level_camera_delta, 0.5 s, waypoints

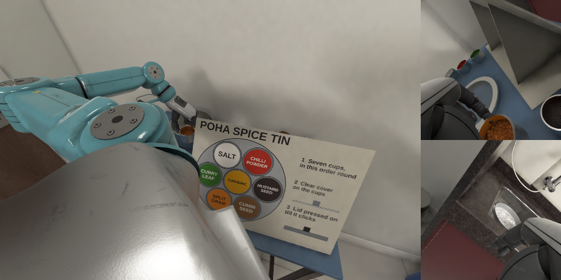R 519 398 -411, 0 100 -1, 90 0 -44, 96, tips 15 -12 123, 21 106 124, 4 106 125. L -86 426 472, 0 100 -1, -98 0 22, 35, tips 15 -13 124, 15 -81 125, 6 -45 63. Base. Head 68 45. Camera 1398, 0 71 71, 100 0 0

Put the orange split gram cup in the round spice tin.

R500500500 L518507559501451500485t500488499i501511499m500500500 B500500500
